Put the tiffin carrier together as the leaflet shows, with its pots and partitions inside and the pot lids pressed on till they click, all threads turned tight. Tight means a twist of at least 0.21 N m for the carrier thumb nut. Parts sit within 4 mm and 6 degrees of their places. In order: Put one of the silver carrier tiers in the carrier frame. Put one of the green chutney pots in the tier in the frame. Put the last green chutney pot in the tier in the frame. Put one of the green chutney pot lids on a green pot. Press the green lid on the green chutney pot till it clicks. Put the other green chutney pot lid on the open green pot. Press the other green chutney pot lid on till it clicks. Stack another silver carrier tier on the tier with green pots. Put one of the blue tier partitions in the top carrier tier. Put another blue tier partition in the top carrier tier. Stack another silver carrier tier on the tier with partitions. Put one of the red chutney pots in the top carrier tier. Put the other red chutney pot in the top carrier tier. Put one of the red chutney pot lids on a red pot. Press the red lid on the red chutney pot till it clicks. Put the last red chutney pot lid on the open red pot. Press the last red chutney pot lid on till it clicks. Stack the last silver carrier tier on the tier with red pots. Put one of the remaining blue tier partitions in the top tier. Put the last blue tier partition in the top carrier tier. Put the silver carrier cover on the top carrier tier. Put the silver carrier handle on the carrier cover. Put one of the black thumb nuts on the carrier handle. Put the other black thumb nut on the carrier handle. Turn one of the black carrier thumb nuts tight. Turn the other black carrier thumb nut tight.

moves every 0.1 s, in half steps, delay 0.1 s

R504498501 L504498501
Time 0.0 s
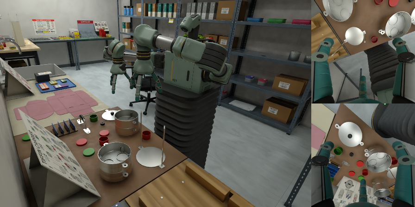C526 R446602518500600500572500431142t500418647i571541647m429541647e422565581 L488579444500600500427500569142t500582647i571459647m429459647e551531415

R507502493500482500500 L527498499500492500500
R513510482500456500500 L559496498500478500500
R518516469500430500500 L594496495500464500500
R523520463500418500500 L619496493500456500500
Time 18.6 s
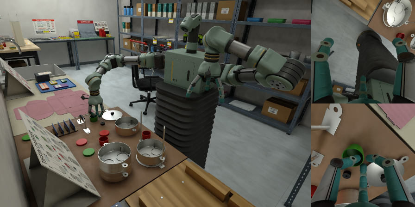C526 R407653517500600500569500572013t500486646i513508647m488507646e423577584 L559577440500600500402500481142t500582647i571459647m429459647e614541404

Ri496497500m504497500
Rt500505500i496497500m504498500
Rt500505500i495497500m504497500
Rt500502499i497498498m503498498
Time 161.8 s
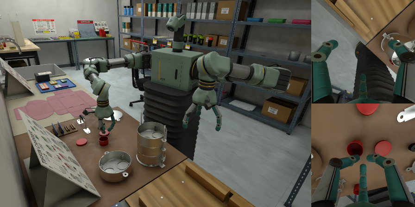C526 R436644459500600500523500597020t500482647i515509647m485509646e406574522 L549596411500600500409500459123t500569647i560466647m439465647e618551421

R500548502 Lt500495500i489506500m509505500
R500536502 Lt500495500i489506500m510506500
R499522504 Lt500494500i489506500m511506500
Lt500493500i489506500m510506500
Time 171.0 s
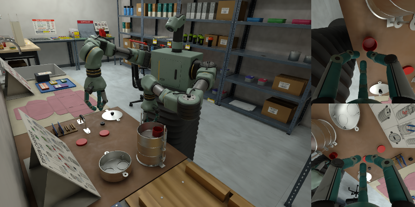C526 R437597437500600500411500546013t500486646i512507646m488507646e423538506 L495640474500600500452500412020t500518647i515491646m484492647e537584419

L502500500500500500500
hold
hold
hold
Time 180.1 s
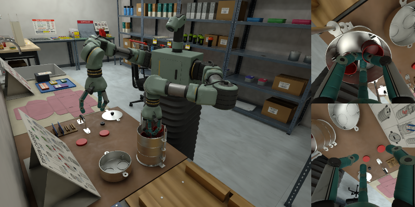C526 R437599439499600500411499546054t500479647i558534647m485509647e420540508 L498625429496600496424495435002t500510647i507496646m493496646e567565410

R492598588 L499492504t500502500i503499500m498499500
R491602594 L499468504500504498500t500503500i504498500m496498500
R493606596 L500438502500508498500
R493606596 L504400499500520498500i502499500
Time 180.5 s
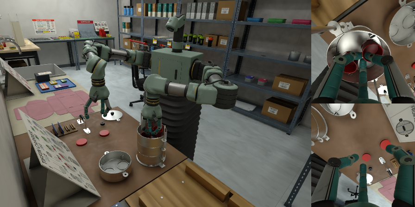C526 R436616453500600500411500547054t500479647i558533647m485508647e410549519 L498621429497600496423495436009t500513647i511494646m490494646e567562410

R495606597 L510378492500532498500i501499500m498499500
R493606596 L525372474500542498500
R495604595500498498500 L543382451501546496500i501499501
R494600588 L564414426501546496500
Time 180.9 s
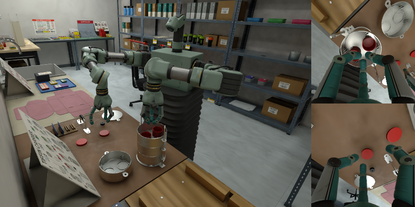C526 R434634469500600500411500546054t500479647i558533647m485508647e403559530 L501602425497600497412496452011t500514647i512493646m488493646e571549412

R496586579 L580444407501546496500
R498558555 L588474394502546498500
L593490389502546498500
R503508509 L593500387502548498500
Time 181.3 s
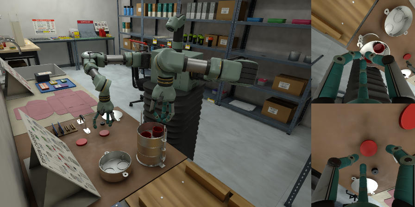C526 R434645479501600500411501546054t500479647i558533647m485508647e400567537 L514595409498600499403498476012t500514647i512493647m488493646e585544413

R502500502 L593502389500548498500
L586504395500544498500
L575502408498540498500
L552500438498528498500
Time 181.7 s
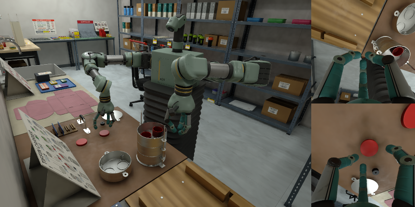C526 R434646479500600500411500546054t500479647i558533647m485508647e400567537 L528596392499600500400499501012t500514647i512493647m488493646e595544415

hold
hold
L502496502
hold
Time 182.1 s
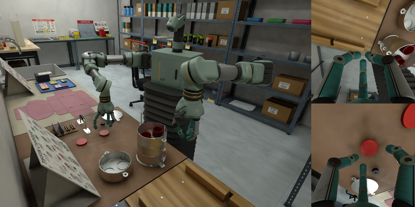C526 R434646479500600500411500546054t500479647i558533647m485508647e400567537 L531596387500600500400500508012t500514647i512493647m488493646e596543415

hold
R502526502 Lt500508500i507496500m493496501
R502552502 Lt500517500i514492500m485492501
R502570502 Lt500524500i521488500m479488500
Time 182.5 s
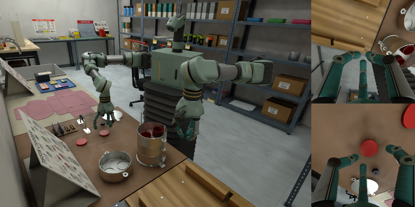C526 R434649479500600500411500546054t500479647i558533647m485508647e400569537 L531596387500600500400500508025t500521647i517490647m483490647e596543415

R502564502 Lt500526500i524486500m476486500
R502542502 Lt500527500i525486500m475485500
Lt500527500i525486500m475485500
Lt500526499i525486499m475486499
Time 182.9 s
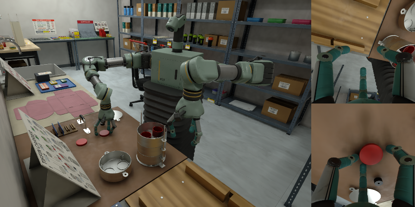C526 R434658479501600500411500546054t500479647i558533647m485508647e400574536 L531596387500600500400500508091t500555647i546474647m454473648e596543415

Lt500528499i524486499m476486499
Lt500517500i517490499m483490499
Rt500499500m499500500
Rm499501500 Lt500504500i503498500
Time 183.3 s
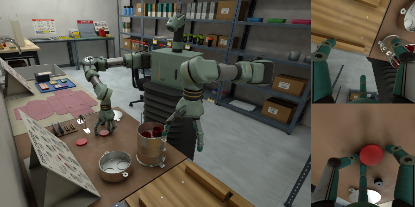C526 R434658479500600500411500546053t500479647i558533647m485508647e400574536 L531596387500600500400500508142t500580647i570460646m430459646e596543415

Lt500502499
Rm498501500
Rt500504500i493496501m503498500
Rm503498500
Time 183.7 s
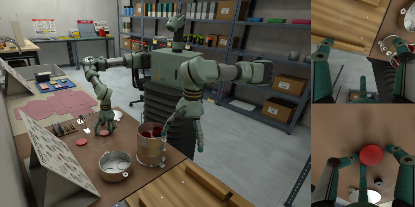C526 R434658479500600500411500546053t500479647i557533647m485509646e400574536 L531596387500600500400500508142t500582646i571459647m429459646e596543415

Rt500504500i493496501
Rt500503500i493496501m502499500
Rt500501500i493496501
R502500502500500500500
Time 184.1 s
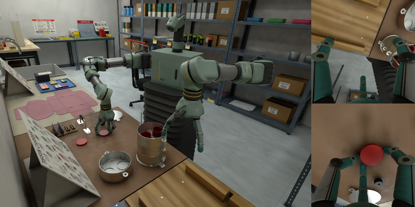C526 R434658479500600500411500546045t500484647i552530648m488507647e400574536 L531596387500600500400500508142t500582646i571459647m429459646e596543415

Rt500499500
Rt500498499
Ri495496500m502499499
Rm503499499
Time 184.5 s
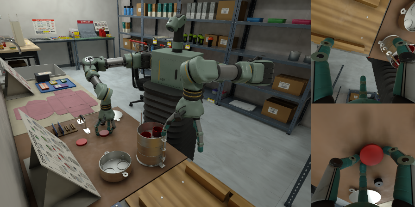C526 R434658479500600500411500546045t500482646i551529648m487507647e400574536 L531596387500600500400500508142t500582646i571459647m429459646e596543415

Rt500501500m504499499
Rm504500499
Rm504501499
hold
R502496502500498500500t500502501m504502500
R502476500500492500500t500504500m504502499
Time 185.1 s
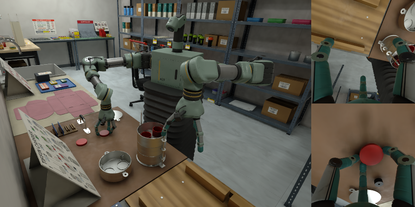C526 R434658479500600500411500546044t500482646i551529648m489507647e400574536 L531596387500600500400500508142t500582646i571459647m429459646e596543415

R507450495500482500500t500504500m503502499
R518416479500464500500
R533396463500448500500t500501499m501500498
R548384446500436500500
